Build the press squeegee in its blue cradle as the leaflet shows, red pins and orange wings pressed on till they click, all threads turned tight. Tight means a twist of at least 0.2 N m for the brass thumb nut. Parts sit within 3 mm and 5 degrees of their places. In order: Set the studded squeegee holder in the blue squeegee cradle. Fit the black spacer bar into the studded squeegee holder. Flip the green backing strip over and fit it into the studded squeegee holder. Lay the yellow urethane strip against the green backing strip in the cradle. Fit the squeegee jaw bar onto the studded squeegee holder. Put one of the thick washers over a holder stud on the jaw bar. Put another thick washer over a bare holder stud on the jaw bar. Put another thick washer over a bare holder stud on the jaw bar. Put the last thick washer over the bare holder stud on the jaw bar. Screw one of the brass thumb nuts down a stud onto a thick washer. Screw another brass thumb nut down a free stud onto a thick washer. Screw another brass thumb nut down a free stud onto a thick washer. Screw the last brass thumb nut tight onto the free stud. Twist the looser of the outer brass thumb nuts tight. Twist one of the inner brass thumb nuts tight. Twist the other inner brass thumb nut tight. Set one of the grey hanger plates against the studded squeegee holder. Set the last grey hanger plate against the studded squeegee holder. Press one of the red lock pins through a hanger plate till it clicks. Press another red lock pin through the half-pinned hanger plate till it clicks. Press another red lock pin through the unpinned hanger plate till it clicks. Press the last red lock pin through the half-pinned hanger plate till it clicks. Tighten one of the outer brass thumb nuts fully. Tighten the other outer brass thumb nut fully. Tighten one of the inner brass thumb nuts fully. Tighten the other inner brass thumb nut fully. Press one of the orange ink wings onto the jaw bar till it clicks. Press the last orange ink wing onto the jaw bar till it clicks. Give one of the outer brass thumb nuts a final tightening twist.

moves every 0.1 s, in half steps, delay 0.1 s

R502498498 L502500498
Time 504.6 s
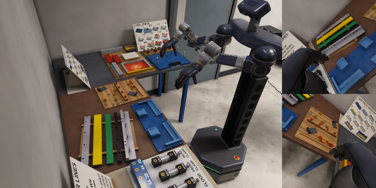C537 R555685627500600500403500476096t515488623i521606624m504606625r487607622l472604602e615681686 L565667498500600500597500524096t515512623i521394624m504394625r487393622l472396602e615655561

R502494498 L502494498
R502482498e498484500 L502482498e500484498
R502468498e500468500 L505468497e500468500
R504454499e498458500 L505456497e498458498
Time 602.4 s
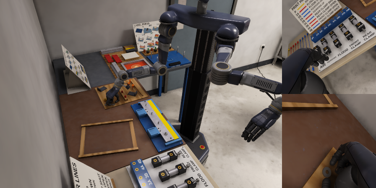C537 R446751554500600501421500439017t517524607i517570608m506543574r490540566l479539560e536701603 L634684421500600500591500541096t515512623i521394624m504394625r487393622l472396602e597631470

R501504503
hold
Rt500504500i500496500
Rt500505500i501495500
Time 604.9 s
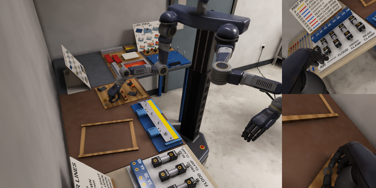C537 R452740550500600501423500436007t518531607i518562608m506543564r490541557l479540552e538701604 L634684421500600500591500541096t515512623i521394624m504394625r487393622l472396602e597631470

R589452436498482499500
R594460432498482499500
R597468431501482498500
R599474431501482498500
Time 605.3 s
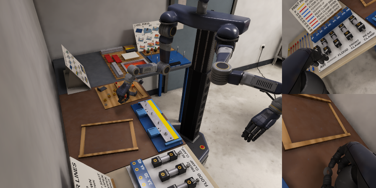C537 R472730535499600500432500427007t518531607i518562608m506544563r490542556l478541551e543702606 L634684421500600500591500542096t515512623i521394624m504394625r487393622l472396602e597631470

R600476429498480499500
R600482429498480499500
R600486429501482498500
R600492427500482500500
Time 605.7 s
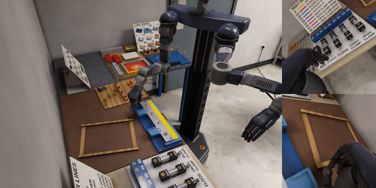C537 R494726519500600500444500417007t518531607i518562608m506544563r490542556l478541551e543702606 L634684421500600500591500541096t515512623i521394624m504394625r487393622l472396602e597631470

R600498427498480499500
R598506429498480499500
R594516434498482499500
R582532444499484497500
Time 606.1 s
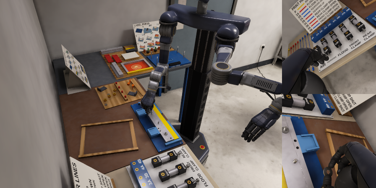C537 R516726503499600500456500410007t518531606i518562608m506544563r490542556l478541551e541701601 L634684421500600500591500542096t515512623i521394624m504394625r487393622l472396602e597631470

R562544458501488498500
R531546479
R510540495498498499500
R501524503
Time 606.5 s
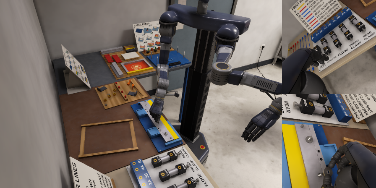C537 R527736495500600501463501407007t518531606i518562608m506544563r490542556l478541551e540700596 L634684421500600500591500541096t515512623i521394624m504394625r487393622l472396602e597631470

hold
hold
hold
hold
hold
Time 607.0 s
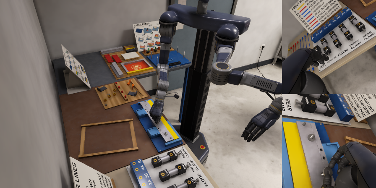C537 R527738495500600500463500407007t518531606i518562608m506544563r490542556l478541551e540700597 L634684421500600500591500541096t515512623i521394624m504394625r487393622l472396602e597631470

R499498504
R497498503
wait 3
R501500504
R502504505
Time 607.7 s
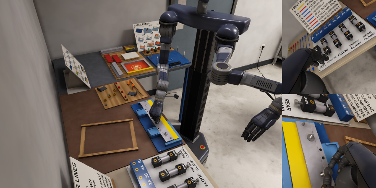C537 R527738495500600500463500407007t518531606i518562608m506544563r490542556l478541551e540700597 L634684421500600500591500541096t515512623i521394624m504394625r487393622l472396602e597631470

R503508503
R501510503
R501510503
R501510504
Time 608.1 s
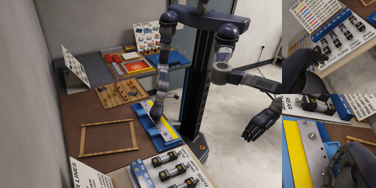C537 R527739495500600500463500407007t518531606i518562608m506544563r490542556l478541551e541700597 L634684421500600500591500541096t515512623i521394624m504394625r487393622l472396602e597631470

R501510503
R499510502
R499510502
R499506504
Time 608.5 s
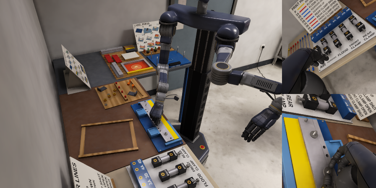C537 R527742495500600500463500407007t518531606i518562608m506544563r490542556l478541551e541700598 L634684421500600500591500541096t515512623i521394624m504394625r487393622l472396602e597631470

hold
R499500502
hold
R501498503
hold
Rt500503498i501494497r499501500
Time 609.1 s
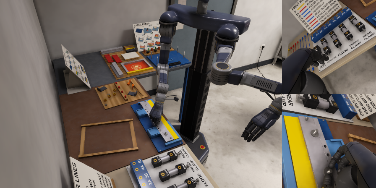C537 R527743495500600500463500407007t518531606i518562608m506544563r490542556l478541551e541700598 L634684421500600500591500541096t515512623i521394624m504394625r487393622l472396602e597631470

Rt500501499i500498499r500501500
Rt500499500i500501500r500499500
Rt500498500i500502500r500499500
Rt500496500i500504500
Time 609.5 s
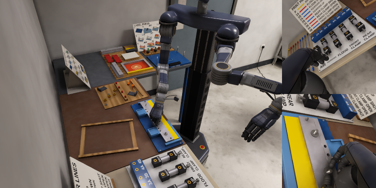C537 R527743495500600500463500407008t518531606i518562608m506544563r490542556l478541551e541700598 L634684421500600500591500541096t515512623i521394624m504394625r487393622l472396602e597631470

Rt499494500i499507500m500499504r500499502l500499502
Rm500499507r500499506l501498505
Rm500499507r500499505l500499504
Rt500499500m500500506
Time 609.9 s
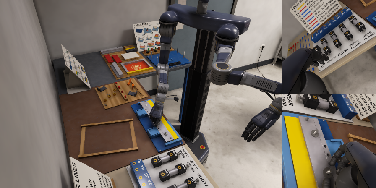C537 R527743495500600500463500407016t517525606i517569608m506543568r490541560l478540554e541700598 L634684421500600500591500541096t515512623i521394624m504394625r487393622l472396602e597631470

Rm500500504r500500502l500500502
Rm500500503r500500502
Rr500500502
Rr500500502l500500502
R499496502r500500502
R499480504r500500502
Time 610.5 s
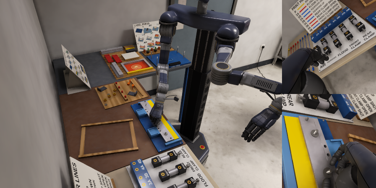C537 R527743495500600500463500407017t517524606i517570608m506543574r490540563l478540557e541700598 L634684421500600500591500541096t515512623i521394624m504394625r487393622l472396602e597631470

R494462506r500500502l501500501
R472454520m500501501
R447456534
R424464552
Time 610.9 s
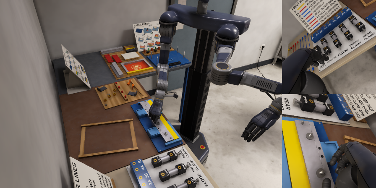C537 R525736497500600500463500407017t517524606i517570608m506543574r490540566l479540559e541700598 L634684421500600500591500541096t515512623i521394624m504394625r487393622l472396602e597631470

R406472562
R398480566
R395486567
R394490566
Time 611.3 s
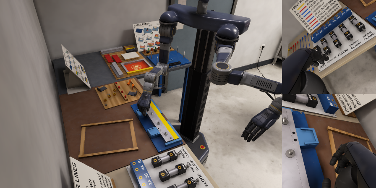C537 R505730509501600500463500407018t517524606i517570608m506544575r490540566l479540559e541701603 L634684421500600500591500541096t515512623i521394624m504394625r487393622l472396602e597631470

R395494569
R395498569
R395500569
R394502566
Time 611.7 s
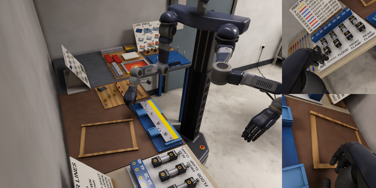C537 R482729523501600500463500407018t517524606i517570608m506544575r490540566l479540559e539701603 L634684421500600500591500542096t515512623i521394624m504394625r487393622l472396602e597631470

R395506567
R395510567
R395514567
R395518567
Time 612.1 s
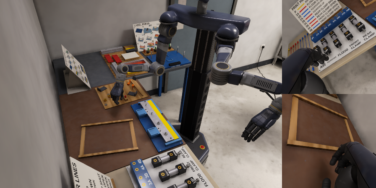C537 R458730537501600500463500407018t517524606i517570608m506544575r490540566l479540559e530699599 L634684421500600500591500541096t515512623i521394624m504394625r487393622l472396602e597631470

R401524564
R417534555
R435542545
R463542525
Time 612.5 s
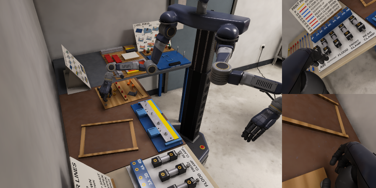C537 R437736551501600500463500407018t517524606i517570608m506544575r490540566l479540559e516694597 L634684421500600500591500541096t515512623i521394624m504394625r487393622l472396602e597631470

R488536509
R499522502
hold
hold
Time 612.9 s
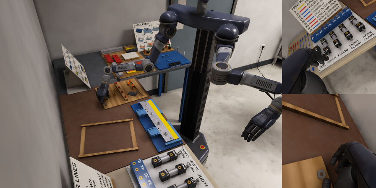C537 R432744554501600500463500407018t517524606i517570608m506544575r490540566l479540559e512692598 L634684422500600500591500541096t515512623i521394624m504394625r487393622l472396602e597631470

hold
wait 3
R504500501
hold
hold
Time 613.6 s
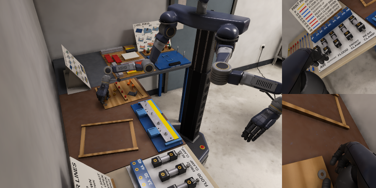C537 R432744554501600500463500407018t517524606i517570608m506544575r490540566l479540559e513692598 L634684421500600500591500541096t515512623i521394624m504394625r487393622l472396602e597631470

hold
R499510502499500502500
R497522501
R499526502
R499522502
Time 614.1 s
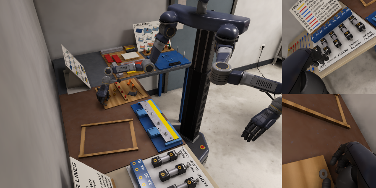C537 R432747554500600500463500407018t517524606i517570608m506544575r490540566l479540559e513692598 L634684421500600500591500541096t515512623i521394624m504394625r487393622l472396602e597631470

R501520503
R501516503
R501510503
hold
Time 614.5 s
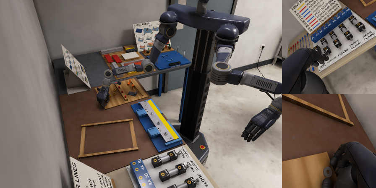C537 R432751554500600500463500407018t517524606i517570608m506544575r490540566l479540559e512692598 L634684421500600500591500541096t515512623i521394624m504394625r487393622l472396602e597631470

hold
Rt500504500i500496500
Rt501505500i501495500
hold
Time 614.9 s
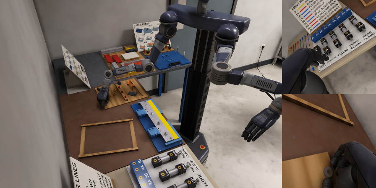C537 R432752554500600500463499407015t517526606i517568608m506544575r490540566l479540559e512692598 L634684421500600500591500542096t515512623i521394624m504394625r487393622l472396602e597631470

Ri500495500
Rt500502500i500495500
hold
Rt500503500i501495500
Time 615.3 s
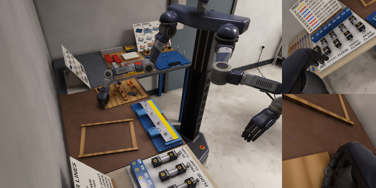C537 R432752554500600500463500407009t518529606i518563607m506544575r490540566l479540559e512692598 L634684421500600500591500541096t515512623i521394624m504394625r487393622l472396602e597631470

Rt500499500i500499500
Rt500502499i500498499m500500498r500500499
Ri500497498m500500497r500500497l500500498
Rt500504499i500496499m500500497
Rm500500497r500500497l500500497
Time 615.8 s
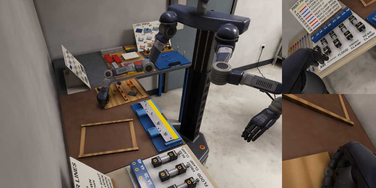C537 R432752554500600500463500407008t518530606i518562607m506544573r490540566l479540559e512692598 L634684421500600500591500541096t515512623i521394624m504394625r487393622l472396602e597631470

Ri501495499m500500497r500500497
Rm500500497l500501498
Rm500500497r500501498l500501498
R502500501
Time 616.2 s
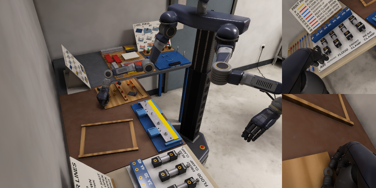C537 R432752554500600500463500407008t518530607i518562608m506544569r490540561l479540556e512692598 L634684421500600500591500541096t515512623i521394624m504394625r487393622l472396602e597631470

R502492501
R502480501
R506464500
R517456495t501506497i501493497m500500499r499501498l500500499
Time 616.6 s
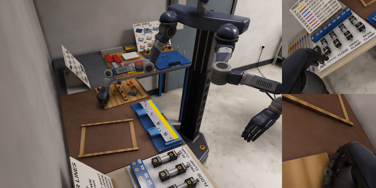C537 R432750554500600500463500407008t518530607i518562608m506544567r490541560l478541554e513692598 L633684421500600500591500541096t515512623i521394624m504394625r487393622l472396602e597631470

R536450487m500500498l500500498
R557446478
R579446469t500507497i501493496m500500497r500501498l500501498
R594452461
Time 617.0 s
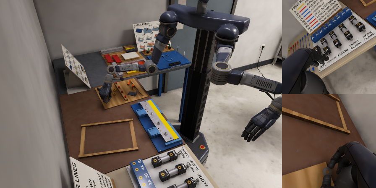C537 R439739551499600500463500407007t518530607i518561608m506544566r490542558l478541553e519695598 L634684422500600500591500541096t515512623i521394624m504394625r487393622l472396602e597631470

R603458460
R607464457
R607472457
R607478457
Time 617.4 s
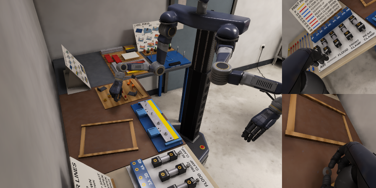C537 R461730541499600500463500407007t518531607i518561608m506544563r490543557l478542551e533700602 L634684421500600500591500542096t515512623i521394624m504394625r487393622l472396602e597631470

R609482456
R609486456
R609492456
R609498456
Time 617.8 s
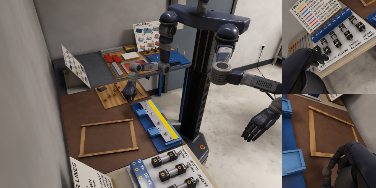C537 R485726531499600500463500407007t518531607i518561608m506544563r490543557l478542551e544702608 L634684421500600500591500541096t515512623i521394624m504394625r487393622l472396602e597631470

R608508458
R601518460499500497500
R584532468
R561546477
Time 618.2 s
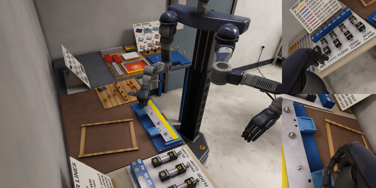C537 R509727521500600500463500407007t518531607i518561608m506544563r490543557l478542551e548702613 L634684421500600500591500541096t515512623i521394624m504394625r487393622l472396602e597631470

R534548489
R509538499500500500500
R499522502
hold
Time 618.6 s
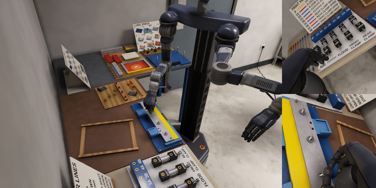C537 R518737518500600500463500407007t518531607i518561608m506544563r490543557l478542551e549702616 L634684421500600500591500541096t515512623i521394624m504394625r487393622l472396602e597631470

hold
R501498504
hold
R499500504
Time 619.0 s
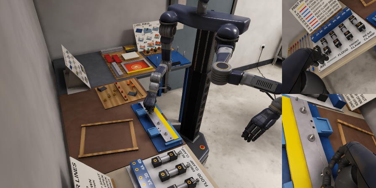C537 R518738518500600500463500407007t518531607i518561608m506544563r490543557l478542551e549702616 L634684421500600500591500541096t515512623i521394624m504394625r487393622l472396602e597631470

R499504504
R499508504
R499510504
R499510504
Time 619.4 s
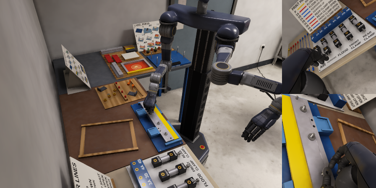C537 R517739518500600500463500407007t518531607i518561608m506544563r490543557l478542551e549702616 L634684421500600500591500541096t515512623i521394624m504394625r487393622l472396602e597631470

R501510503
R501510503
R501510503
R501510504
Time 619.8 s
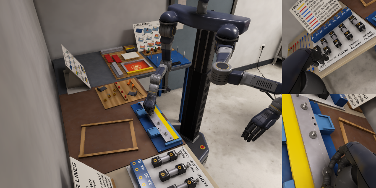C537 R517741518500600500463500407007t518531607i518561608m506544563r490543557l478542551e549702616 L634684421500600500591500541096t515512623i521394624m504394625r487393622l472396602e597631470

R501506504
R501502503
hold
hold
Rt499505498i501494498m500501499r500500499
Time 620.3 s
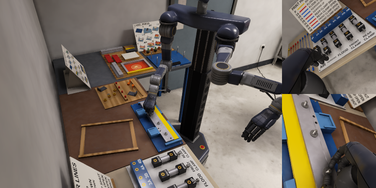C537 R517743518500600500463500407007t518531607i518561608m506544563r490543557l478542551e549702617 L634684421500600500591500541096t515512623i521394624m504394625r487393622l472396602e597631470

Rt500502499i501498499m500501500
Rt500499500i500501500m500499500r500500501
Rt501497500i500502500m500499501r500500501
Rt500496500i499504500
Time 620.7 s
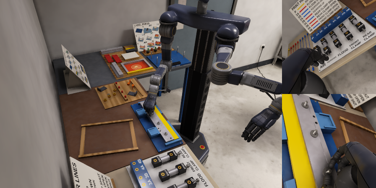C537 R517743518500600500463500407007t518531607i518562608m506545563r490543557l478542551e549702617 L634684421500600500591500541096t515512623i521394624m504394625r487393622l472396602e597631470

Rt500493501i499508500m500500503r500500502l500499502
Rt499496500m500500506r500498504l501498503
Rm500500506r500500504l501497504
Rt499500499m500500506r500498506l501499505
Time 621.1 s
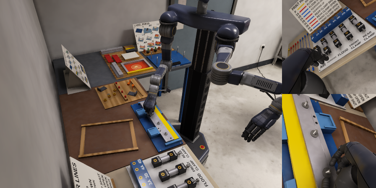C537 R517743518500600500463500407017t518524607i517569608m506544566r490542559l478541553e549702617 L634684421500600500591500541096t515512623i521394624m504394625r487393622l472396602e597631470

Rm500500505
Rl500500503
Rr500500502
Rm500500501l500500502
